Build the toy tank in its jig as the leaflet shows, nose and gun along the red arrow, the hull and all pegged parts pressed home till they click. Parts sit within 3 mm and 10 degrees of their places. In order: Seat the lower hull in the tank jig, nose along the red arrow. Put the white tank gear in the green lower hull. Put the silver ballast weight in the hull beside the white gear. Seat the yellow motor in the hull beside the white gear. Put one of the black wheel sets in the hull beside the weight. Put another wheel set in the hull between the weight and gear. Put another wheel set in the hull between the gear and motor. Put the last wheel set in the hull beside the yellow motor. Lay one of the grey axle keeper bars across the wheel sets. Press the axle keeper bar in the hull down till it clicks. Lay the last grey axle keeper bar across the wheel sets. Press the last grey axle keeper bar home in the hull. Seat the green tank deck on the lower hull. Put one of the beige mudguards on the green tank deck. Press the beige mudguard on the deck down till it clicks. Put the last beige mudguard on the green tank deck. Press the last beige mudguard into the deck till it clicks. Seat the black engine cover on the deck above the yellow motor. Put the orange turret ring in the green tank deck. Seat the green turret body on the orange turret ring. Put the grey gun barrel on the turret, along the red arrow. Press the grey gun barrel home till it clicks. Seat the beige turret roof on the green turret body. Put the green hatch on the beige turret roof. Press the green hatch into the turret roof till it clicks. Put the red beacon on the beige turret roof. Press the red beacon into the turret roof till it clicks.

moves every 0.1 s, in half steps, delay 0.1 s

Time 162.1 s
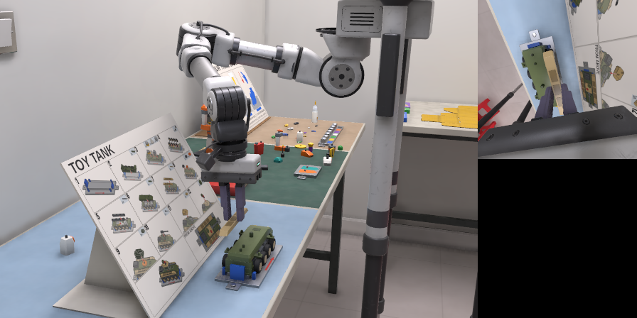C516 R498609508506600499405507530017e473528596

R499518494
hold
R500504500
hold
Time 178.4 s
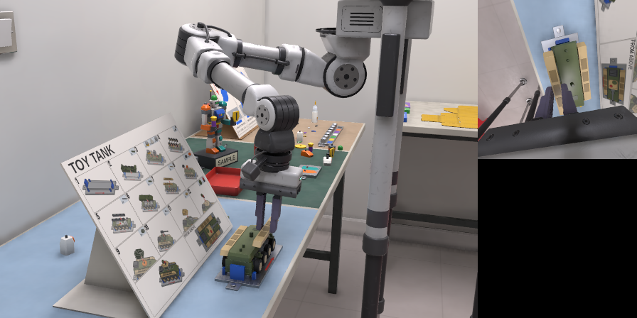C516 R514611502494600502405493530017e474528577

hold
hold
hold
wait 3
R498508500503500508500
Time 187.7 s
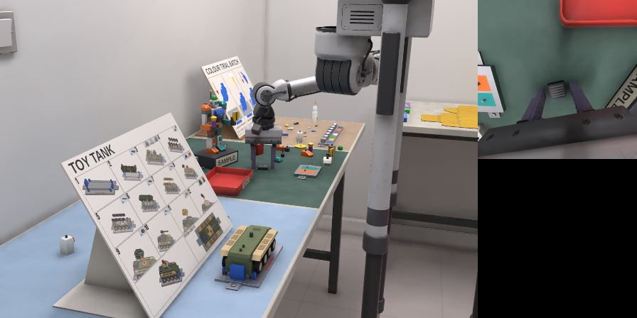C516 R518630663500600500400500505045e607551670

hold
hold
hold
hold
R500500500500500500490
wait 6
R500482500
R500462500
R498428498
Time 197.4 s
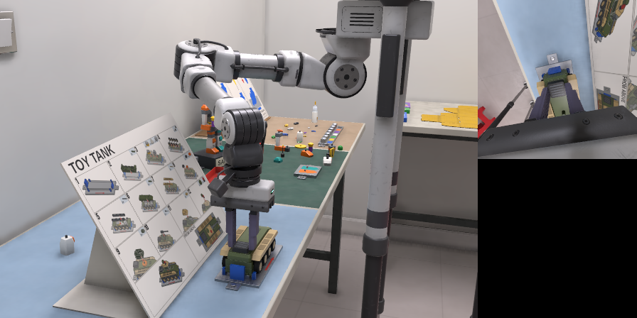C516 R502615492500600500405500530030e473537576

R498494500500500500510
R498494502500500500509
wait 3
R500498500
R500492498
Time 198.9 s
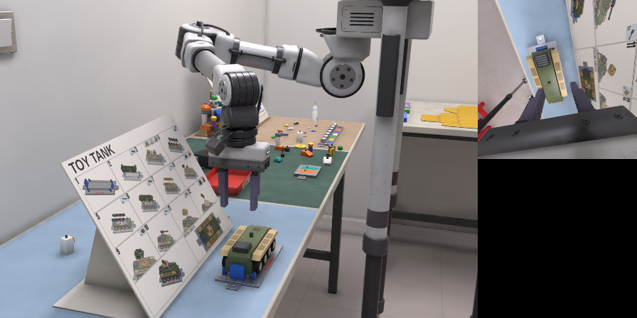C516 R500600510500600500405500530050e473527596

R486476639
R486476639e553494654
R484476640
R480480640
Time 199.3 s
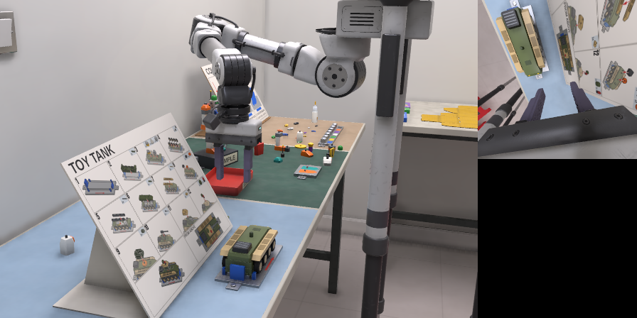C516 R497595537500600499405500531050e480524626

R472484639502500500500
R461490637
R450498632
R440508628
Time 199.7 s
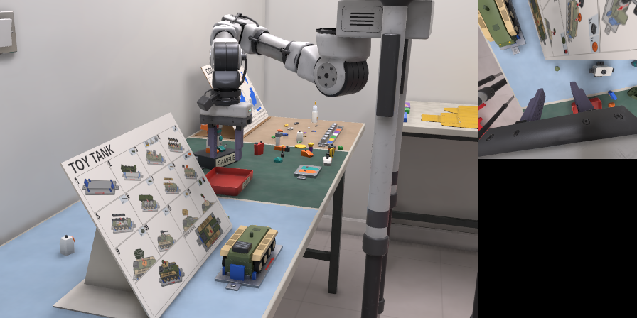C516 R491591564500600499405500530050e499525654

R427516622
R420522615
R415526611
R415526611
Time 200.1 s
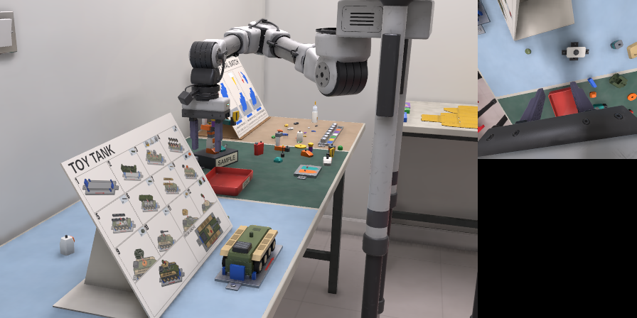C516 R478594588501600499405501530050e518530670

R413526610
R413526610
R412528608
R412528608
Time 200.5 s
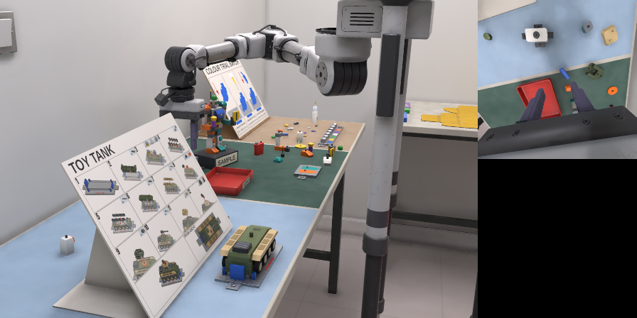C516 R461599610501600500405501530050e525534674

R412526608
R412526608500500502500
R414526605
R422528592
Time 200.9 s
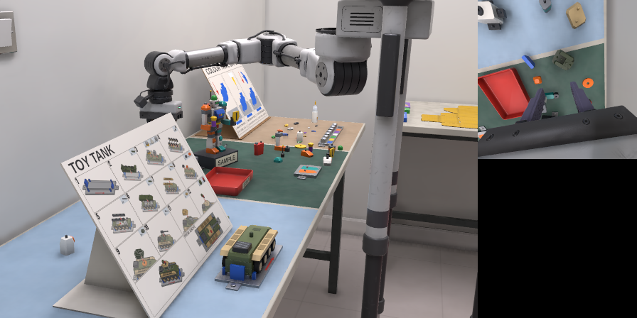C516 R444605631501600500405501530050e523538674

R436534574
R455538549
R472540528
R486534512
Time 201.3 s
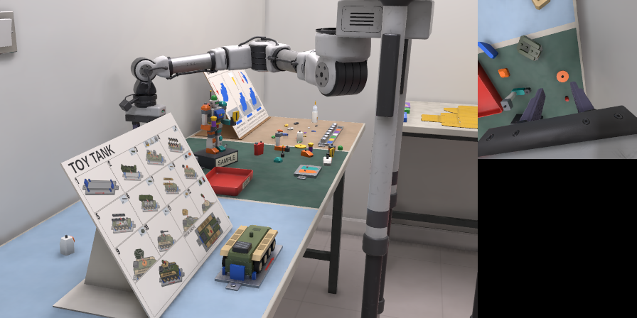C516 R431611647501600499405501530050e518543671

R494524503
R498512498
hold
hold
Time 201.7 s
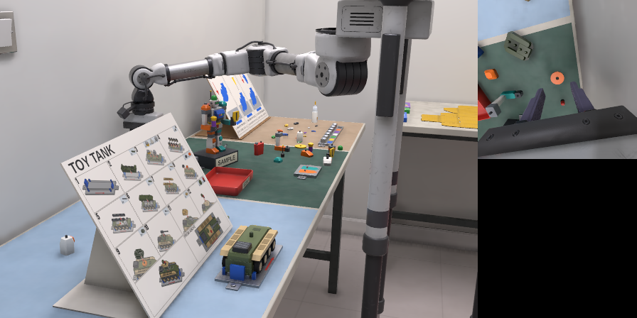C516 R429616649500600500405500530050e517545671

hold
hold
R500500500
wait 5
R498500500
hold
hold
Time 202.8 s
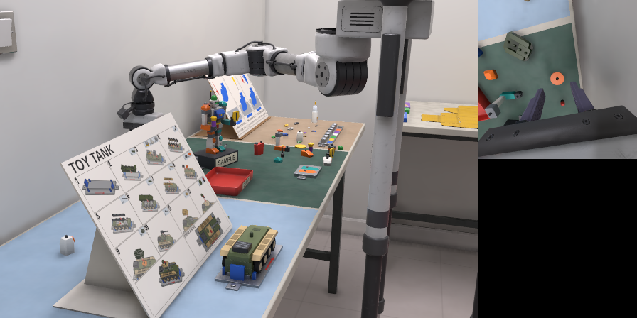C516 R429616649500600500405500530050e517545670

hold
R500514500
R500528498
R500550498
R498560498e489486494
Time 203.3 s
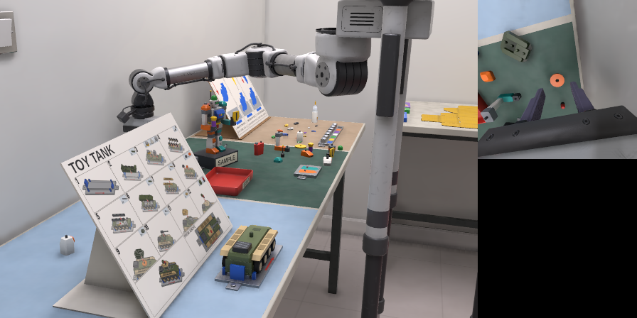C516 R429620649500600500405500530050e516547670

R498556500
R498536502
R502522500
hold
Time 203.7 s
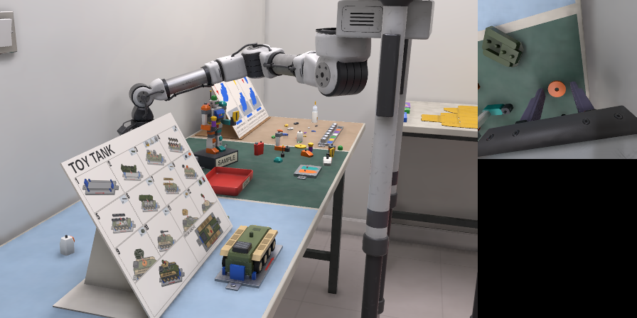C516 R429630648500600500405500530050e514546669

hold
R500498500500500500480
hold
R498500500
hold
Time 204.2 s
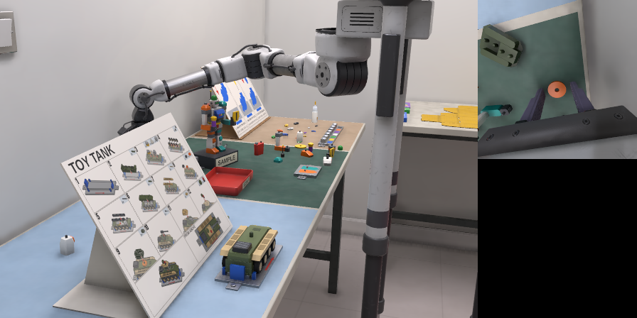C516 R429630649500600500405500530050e514547669

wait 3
R500500500500500500496
hold
hold
R502482500
R502460498
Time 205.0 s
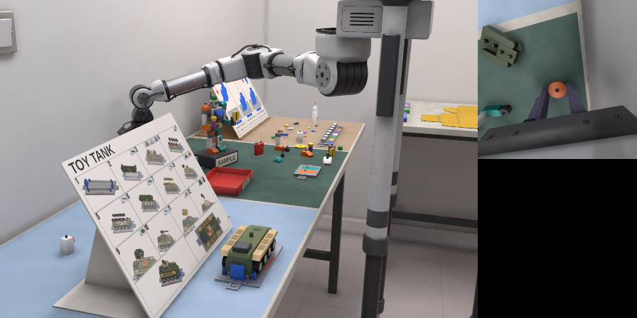C516 R429630649500600500405500530033e514547669

R503426495
R508406489
R524404468
R545420445
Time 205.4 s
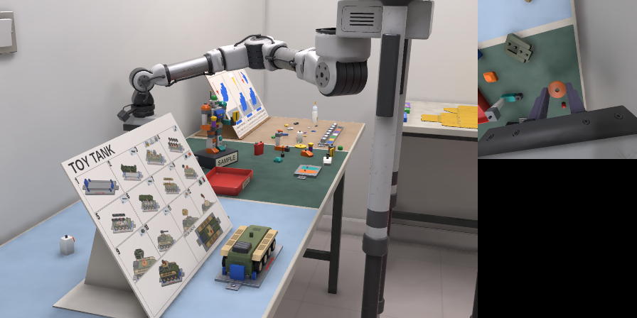C516 R430615647500600500405500530033e516540670

R565442416
R580460397
R587472386
R589474386
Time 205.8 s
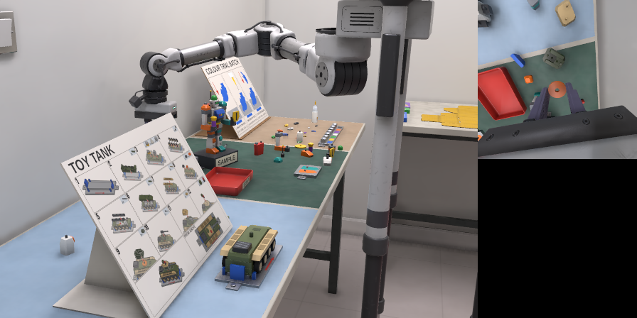C516 R444604630500600500405500530033e522530672

R589474386
R589472386
R588472384
R588474384
